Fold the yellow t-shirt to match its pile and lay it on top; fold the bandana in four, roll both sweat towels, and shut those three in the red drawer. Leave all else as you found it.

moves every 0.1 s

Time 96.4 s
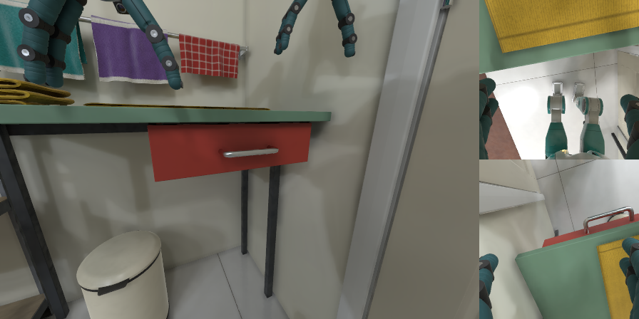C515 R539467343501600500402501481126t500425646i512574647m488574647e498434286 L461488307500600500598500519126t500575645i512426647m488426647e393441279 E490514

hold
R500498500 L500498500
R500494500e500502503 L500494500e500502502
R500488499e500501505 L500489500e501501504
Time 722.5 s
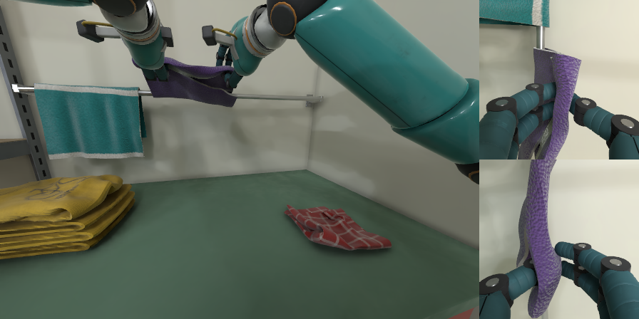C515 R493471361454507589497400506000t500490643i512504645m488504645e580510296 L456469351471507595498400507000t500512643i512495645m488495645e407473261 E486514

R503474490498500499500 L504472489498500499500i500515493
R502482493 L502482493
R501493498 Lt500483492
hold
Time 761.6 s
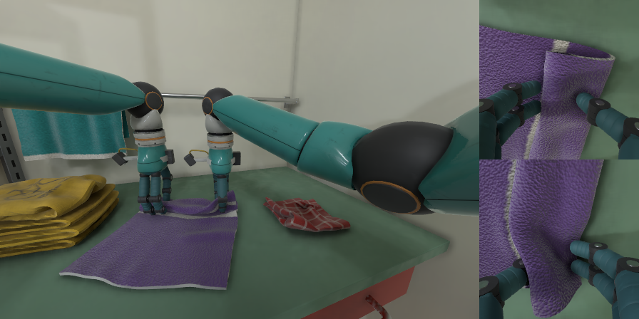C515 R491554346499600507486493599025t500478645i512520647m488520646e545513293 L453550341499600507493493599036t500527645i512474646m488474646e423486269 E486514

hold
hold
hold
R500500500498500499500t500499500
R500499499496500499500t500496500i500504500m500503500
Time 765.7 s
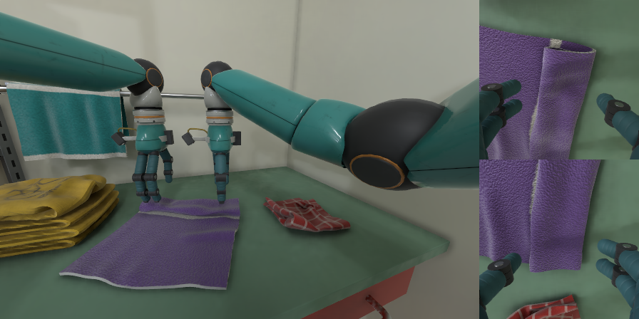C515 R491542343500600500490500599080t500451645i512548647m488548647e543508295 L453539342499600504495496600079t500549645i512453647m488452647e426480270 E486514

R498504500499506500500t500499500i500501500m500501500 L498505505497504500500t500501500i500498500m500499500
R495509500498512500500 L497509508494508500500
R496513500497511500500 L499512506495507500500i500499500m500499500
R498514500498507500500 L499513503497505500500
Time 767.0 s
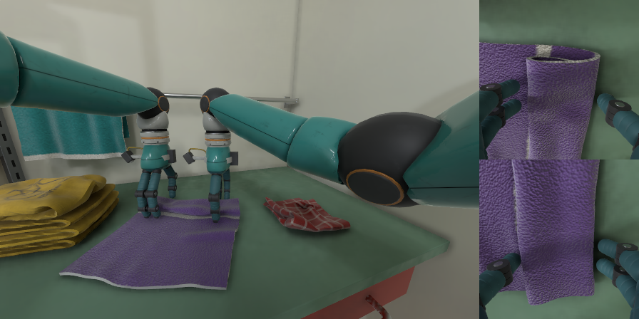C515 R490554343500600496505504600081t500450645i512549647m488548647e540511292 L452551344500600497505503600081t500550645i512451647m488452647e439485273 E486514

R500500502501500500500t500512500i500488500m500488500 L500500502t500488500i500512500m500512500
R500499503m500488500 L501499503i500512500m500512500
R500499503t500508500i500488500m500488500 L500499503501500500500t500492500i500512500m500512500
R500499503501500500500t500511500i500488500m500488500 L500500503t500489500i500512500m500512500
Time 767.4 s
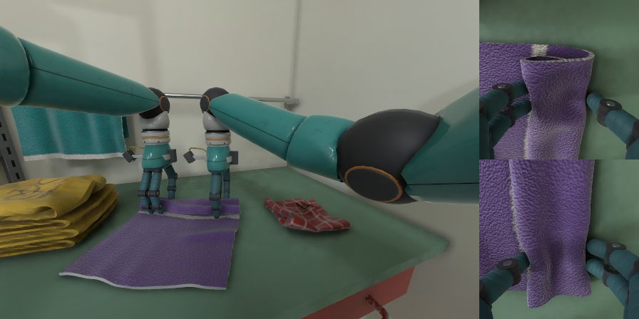C515 R490554344500600498505502600056t500462646i512535647m488535647e540511292 L452551346500600498505502600056t500538646i512465647m488465647e441485273 E486514

R500500502t500511500i500488500m500488500 L500500502501500500500t500489500i500512500m500512500
R500500502t500512500i500488500m500488500 L501500502t500488500i500512500m500512500
R500500503501500500500t500505500i500494500m500494500 L500500503501500500500t500496499i500503499m500503499
R500500503t500505500i500495500m500495500 L501500503t500487496i500510497m500510497
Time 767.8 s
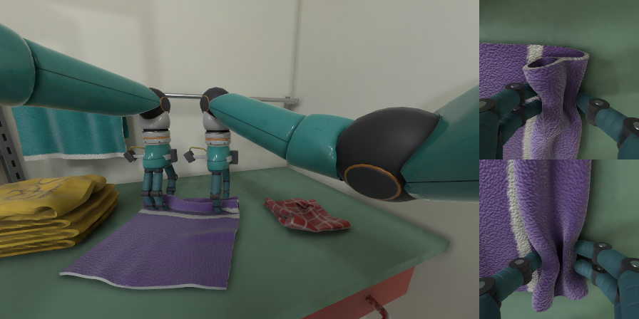C515 R490554345500600499505501600033t500473646i512524647m488523647e540510293 L452551347500600499505501600033t500526645i512476646m488476646e443485273 E486514

R501500503t500505499i500496499m500496499 L500500503t500479492i500516495m500516495
R501500503501500500500t500513496i500490497m500490497 L500500503501500500500t500479492i500517495m500517495
R500500502t500518493i500486495m500486495 L500500502t500487496i500511497m500511497
R500500502t500512496i500490497m500490497 L499500502t500495500i500505500m500506500
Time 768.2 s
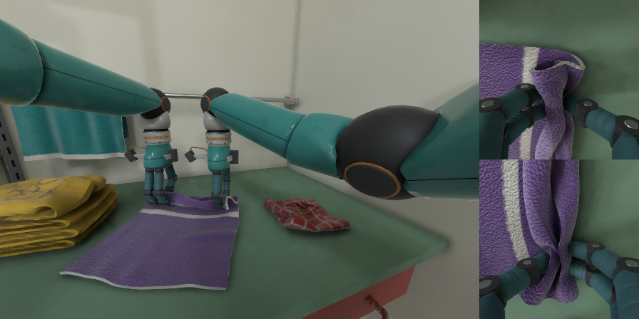C515 R490553346500600500505500600011t500486642i512514644m488514644e540510293 L452551348500600500505500600008t500512641i512487644m488486644e445485274 E486514

R500500502501500500500t500504500i500496500m500496500 L500500502501500500500t500499501i500502501m500503501
R501500503t500499502i500499501m500499501 L500499503t500501501i500502500m500502500
R500501503t500499502i500500501m500500501 L499500502501500500500t500501501i500501500m500501500
R500500503501500500500t500499501 L501499502t500501501
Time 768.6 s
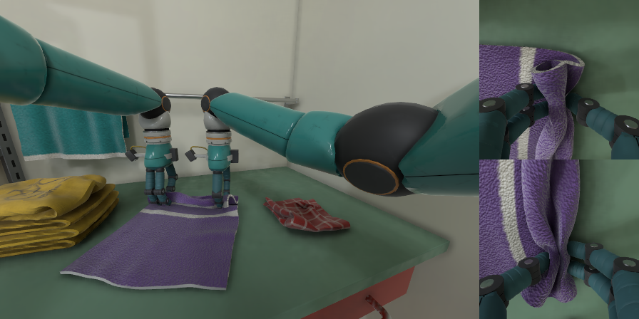C515 R490553347500600501505499600013t500484644i512515645m488515646e540509293 L452550349500600501506499600012t500515643i512486645m488486645e446485274 E486514

R500500502t500499501 L500500502501500500500t500502502i500499501m500500501
Lt500502501m500499501
Rt500499501i500500501m500500501
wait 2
Rm500499500
Ri500499500
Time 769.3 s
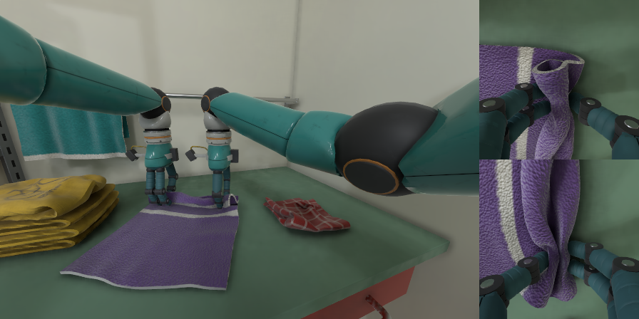C515 R490553348500600502505498600016t500483645i512516647m488515647e540509293 L452550349500600502506498600015t500517645i512485646m488485646e446485274 E486514

R500500500502500500500t500499500i500501500m500501500 L500499502502500500500t500501500i500499500m500499500e488497500
R500498499506500499500t500495500i500505500m500505500e508506500 L500498502505500500500t500506501i500494501m500494501e467495497
R500497499508500499500t500490500i500510500m500511500 L499497500508500500500t500510501i500489501m500489501
R500496499509500500500t500490500i500511500m500511500 L500496499510500499500t500510500i500489500m500489500
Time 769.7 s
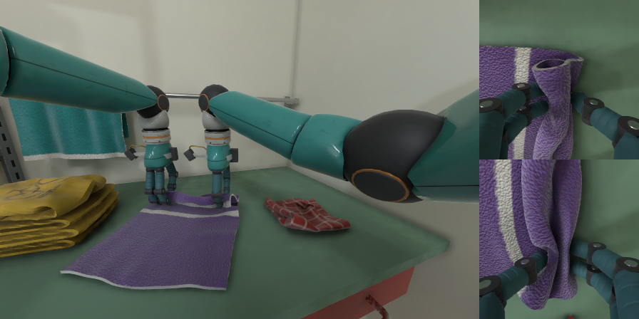C515 R490552348501600509505491599025t500478645i512520647m488520647e543511293 L452550350500600509506491599026t500522646i512479647m488480647e434483272 E486514

R500497498510500500500t500492500m500508500 L500495499510500498500
R500497498510500499500t500496500 L500496499510500499500t500503500
R500497498510500499500t500499500 L501497498510500499500
R500497497510500500500 L500498497510500499500
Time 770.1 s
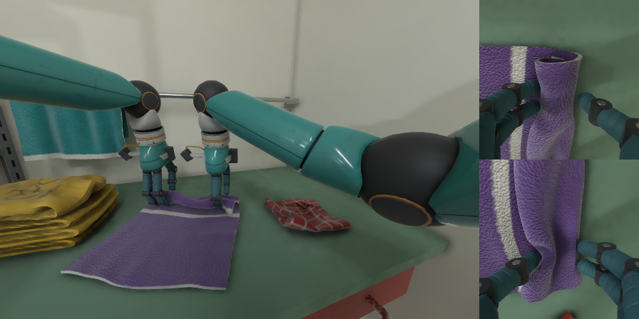C515 R490551347501597524505476597040t500471645i512528647m488527647e547516291 L452548349501597524505476597040t500529645i512472646m488472647e420482268 E486514

R499498497510500500500 L499497497510500499500
R499498496510501499500 L500496497510500499500
R500498496510500499500 L500497497510500499500
R500498496510500499500 L500498496510500499500
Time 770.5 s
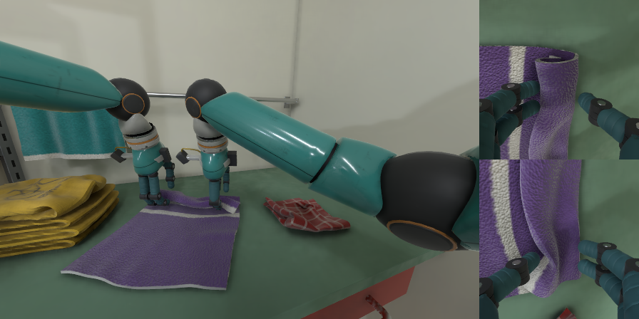C515 R490550346502592539505461592040t500471645i512528647m488528647e550521289 L452547348502592539505461592040t500529646i512472646m488472647e411481264 E486514

R500498496509500499500 L500498496510500499500
R500498498506500500500 L500498498
hold
R500501500
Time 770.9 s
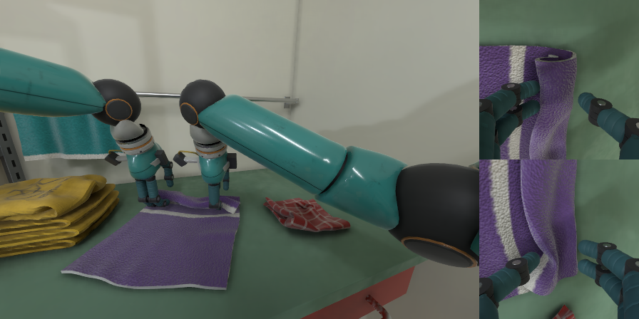C514 R490549345502588547505452588040t500471645i512528647m488528647e552523288 L452546347502588547505453588040t500529646i512472646m488472647e407482261 E486514

hold
hold
Rt500501500i500499500m500499500 Lt500499500m500501500
R500500500499500500500t500505500i500495500m500495500 L500500500499500500500t500495500i500504500m500505500
R500501500498500500500 L500501500498500500500t500495500
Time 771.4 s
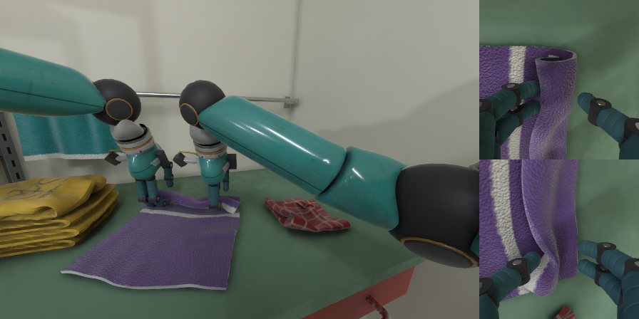C515 R490549345502588547505453588037t500472645i512527647m488526647e552523288 L452546347502589546505454589037t500527646i512473646m488473647e407482261 E486514

R500501500497500500500t500505500i500495500m500495500 L500501500498500500500t500495500i500504500m500505500
R500501500497500500500t500505500i500495500m500495500 L501501500498500500500t500495500i500504500m500505500
R500500501498500500500t500505500i500495500m500495500 L501500500498500500500t500495500i500504500m500505500
R500500500498500500500t500505500i500495500m500495500 L500501500498500500500t500495500i500504500m500505500
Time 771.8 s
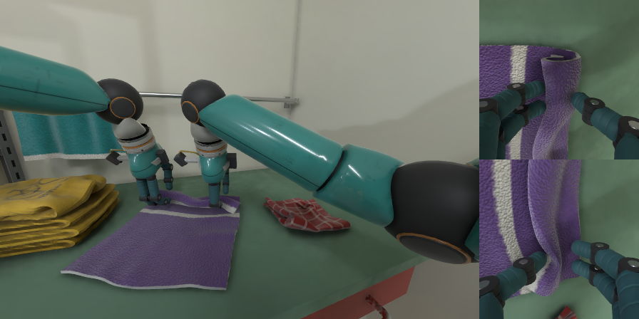C515 R490549345502590543505457590024t500479645i512520647m488520647e551523289 L452547347502590543505457590025t500521645i512478646m488480647e408482262 E486514

R500501500498500500500t500505500i500495500m500494500 L500501500498500500500t500495500i500504500m500505500
R500501500498500500500t500505500i500495500m500495500 L500501500497500500500t500495500i500504500m500505500
R500501500498500500500t500505500i500495500m500494500 Lt500495500i500504500m500505500
R500500500498500500500t500505500i500495500m500494500 L500500500498500500500t500495500i500504500m500505500
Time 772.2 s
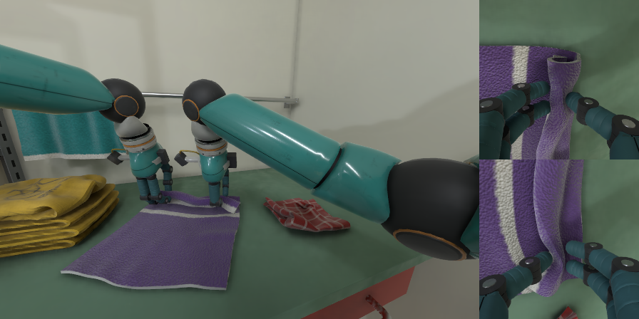C515 R490550345502591540505460591012t500485645i512515647m488514647e550522289 L452547347502591540505460591014t500515646i512482646m488485647e410482263 E486514

R500501500497500500500t500505500i500495500m500494500 L501501500497500500500t500495500i500504500m500505500
Rt500505500i500494500m500494500 Lt500495500i500504500m500505500
R500501500498500501500t500505500i500494500m500494500 L500501500498500501500t500495500i500504501m500506500
R499501500498500501500t500505500i500494500m500494500 L500501499498500501500t500494499i500505500m500507499
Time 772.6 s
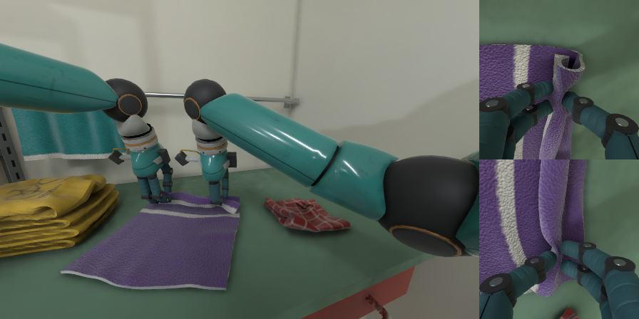C515 R490550345502593537505463593003t500489646i512509647m488508648e550521289 L452548347502593537505463593006t500511646i512486647m488488648e411482264 E486514

R500501500497500500500t500504499i500493499m500492499 L500501500498500500500t500493500i500506500m500508499
Rt500502499i500492499 L500501500498500500500t500498499i500507499m500509498
R500500500499500500500t500508497i500494498m500493497 L500500500498500500500i500508499m500505498
Rt500517492i500488494m500487493 L500500500i500509498
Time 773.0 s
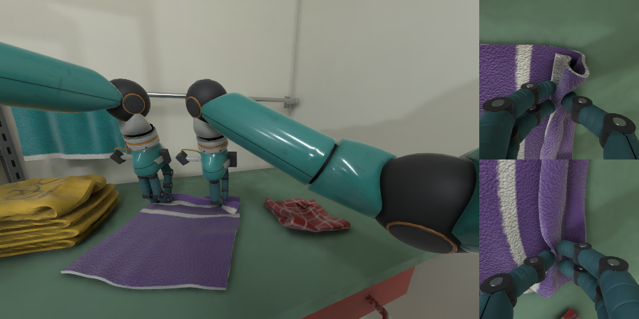C515 R490550345502594534505465594002t500487647i512506648m488506649e549521289 L453548347502594534505466594004t500511647i512489648m488490649e412482264 E486514

Rt500526487i500483490m500481490 Li500509499m500503498
Rt500527485i500480489m500479489 Li500506498
Ri500481490 Lt500489495i500510495m500510496
Lt500481491i500516492m500517493
Lt500475486i500521489m500521490
Lt500476487
hold
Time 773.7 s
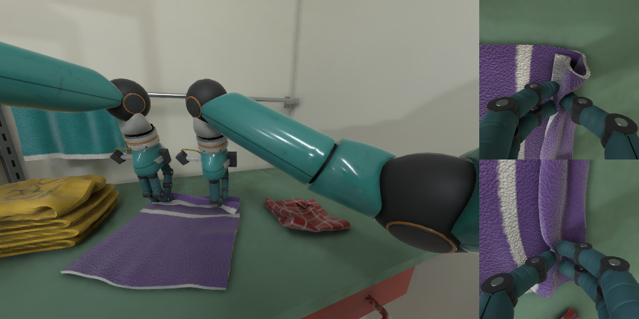C515 R490550345502594534505466594000t500489647i512506647m488506648e549521289 L453548347502594534505466594000t500510646i512492648m488492647e413482264 E486514

R500498502502500500500 L500497502503500500500i500520490
R500495504505500500500 L500494504505500500500
R501493505506500499500 L500492505505500499500
R501493505506500499500 L500492505506500499500
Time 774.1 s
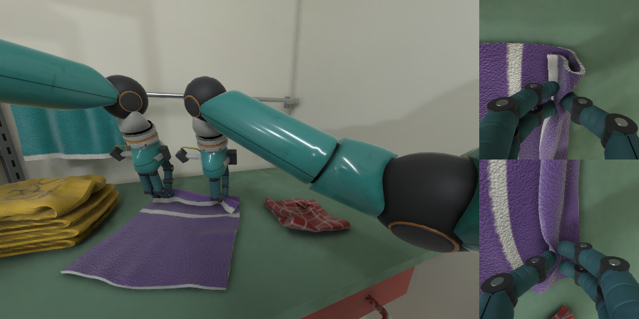C515 R490548347502591541505459591000t500489647i512506647m488506648e550521290 L453545349502591540505460591000t500510646i512492648m488493647e411481264 E486514

R500493505506500500500 L499493505506500500500
R501493505505500500500 L500494505506500500500
R501493505505500500500 L500493505506500499500
R500494505505500500500 L500493504505500499500
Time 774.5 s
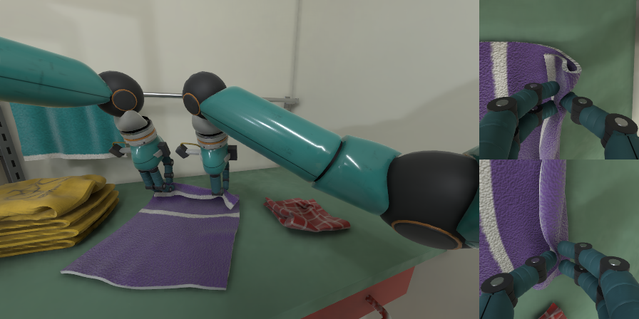C515 R490545349502588548504452588000t500489646i512506647m488506648e551520290 L453542351503588548505452587000t500510646i512492648m488493647e409480262 E486514

R500497503504500500500 L500495503504500500500
hold
L500500500500500500500
hold
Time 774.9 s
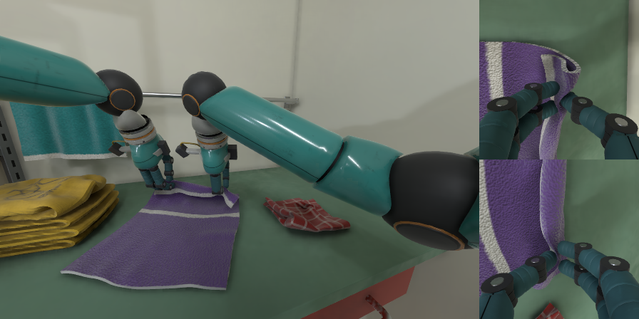C515 R490544350502586550504450586000t500489646i512506647m488506648e551521290 L453541351503587550504450586000t500510646i512492648m488493647e408480262 E486514

hold
R500500504505500499500 L500501504505500500500
R500501507510500499500 L500501508511500500500
R501502508512500499500 L500502508513500499500
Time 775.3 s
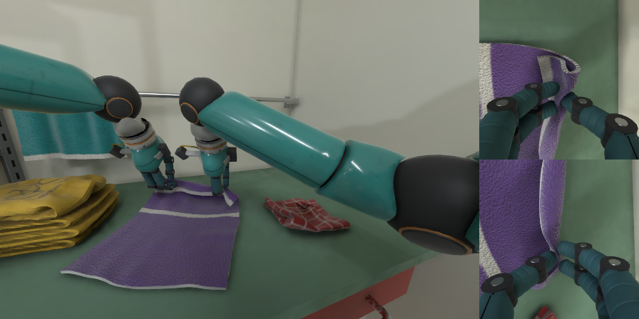C515 R490545352503581558504442581000t500489646i512506647m488506648e552521290 L453542354503581559505441581000t500510646i512492648m488493647e407481261 E486514

R501502508513500499500 L500501508513500499500
R501503509512500500500 L500503509512500499500
R501505510510500500500 L501505510510500499500
R500509508506500500500 L501509507507500499500
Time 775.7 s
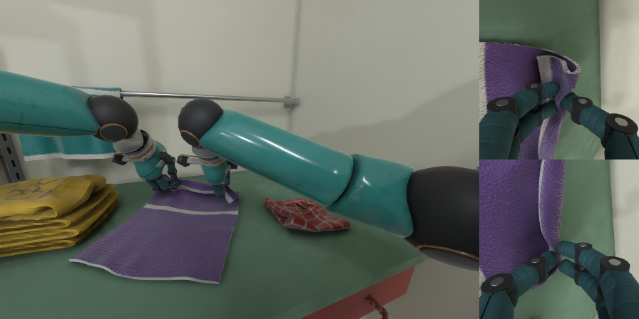C515 R491546356504571571503429571000t500490646i512506647m488506648e555524288 L453543358504571571504429570000t500510646i512493647m488493647e406486260 E486514

R500510505503500500500 L500510504
R500507501 L500507502
L500502501
hold
hold
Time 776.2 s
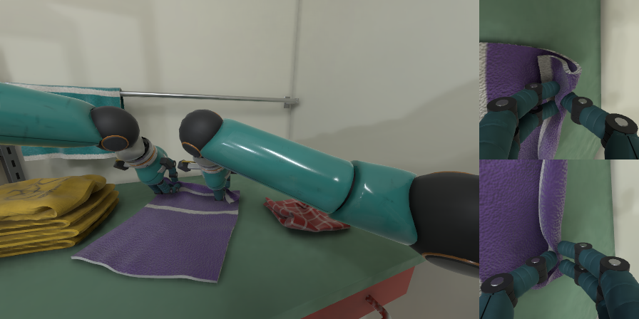C515 R491548357503569572503428569000t500490646i512506647m488506648e555525287 L453545359504569572504428569000t500510646i512493647m488493647e406489259 E486514

R500500496498500500500 L500501496498500500500
R500500492496500500500 L500500492496500500500
R499501490495500500500 L499500490495500501500
R499502490494500500500 L499501490494500501500
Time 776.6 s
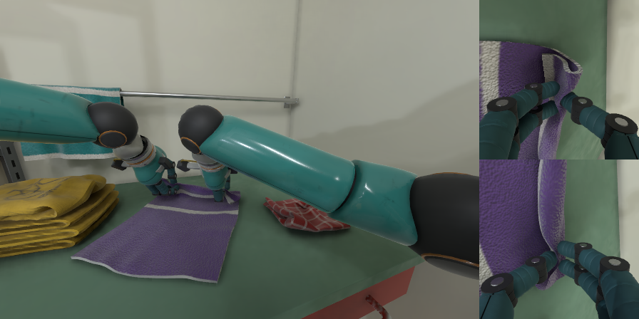C515 R491549354503573568503432573000t500490646i512506647m488506648e555526287 L453546356504573568504432573000t500510646i512493647m488493647e405487259 E486514

R499503491493500500500e498497502 L500502491493500500500
R499503492493500500500 L499503491493500500500
R500503492493501500500 L499504492493500501500
R500504492493500501500t500526486 L500505492493500501500e502493503
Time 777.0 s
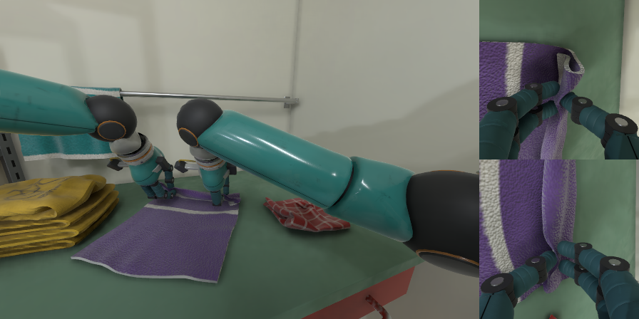C515 R490550350503580560504440580000t500489646i512506647m488506648e554525287 L452547352503580560504440580000t500510646i512493647m488493647e405485259 E486514

R500502495
hold
hold
hold
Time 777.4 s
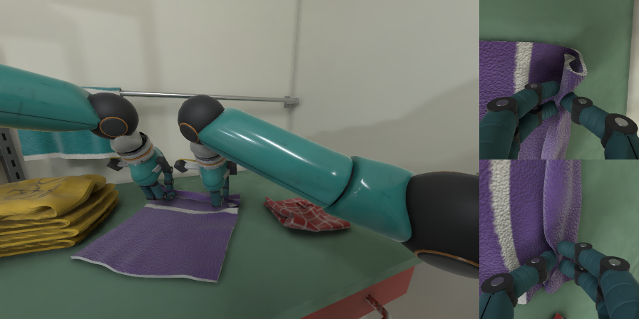C515 R490551349503582558504442582000t500489646i512506647m488506648e554525287 L453548351503582558504442582000t500510646i512493648m488493647e406484260 E486514

R500501499494501500500t500525486m500479489 L499501499494500500500i500519491
R500501498489500500500t500515492i500492495m500490494 L500501498489500501500t500487493i500509495m500508495
R500500498488500501500t500493498i500511499m500511498 L500500498488500501500t500508499i500490499m500489499
R500501498488500501500t500480499i500523499m500525498 L500501497488500501500t500521500i500480499m500479499
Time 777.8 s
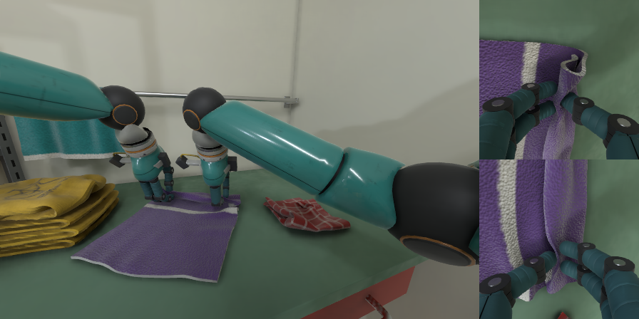C515 R490551347502589545505455589007t500487645i512511646m488511646e552523288 L452548349502589545505455589008t500513645i512488647m488488646e409482262 E486514

R499501498488500501500t500476500i500522500m500524499 L500500498488500501500t500525500i500480499m500479500
R499499498488500501500i500519500m500518500 L500500498488500501500i500482499m500482500
R500500498490500500500t500492500i500509500 L500501497489500501500t500508500i500490500
R500501498491500500500t500497500 L500501497491500500500t500502500m500496500
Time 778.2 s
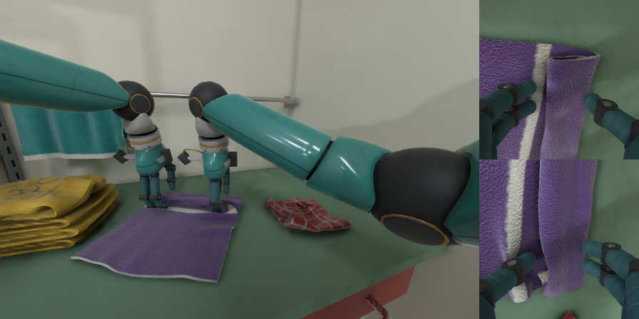C515 R490551346502596530505470595049t500466645i512532647m488533646e548519290 L452549348501596529505471596050t500535645i512468646m488467646e415481266 E486514

R500501498492500500500t500498500 L500500498493500500500
R500500498493500500500 L499501498493500501500t500499500
R500500498493500501500t500499500 L500501498492500501500
R500501498493500501500t500501500 L500501498492500501500
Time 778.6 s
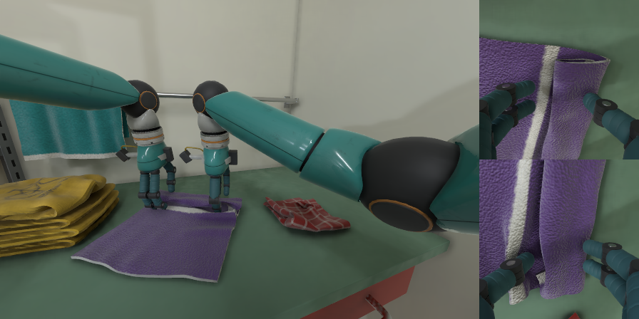C515 R490552345501598518505482598051t500465645i512533647m488533646e546517291 L452549347501598518505482598050t500534645i512467647m488467646e421481268 E486514

R500500498494500500500 L500500497494500500500
R500499497495500500500 L500500497496500500500
R500500497496500500500 L500500497496500500500
R500501497496500500500 L500500497496500501500
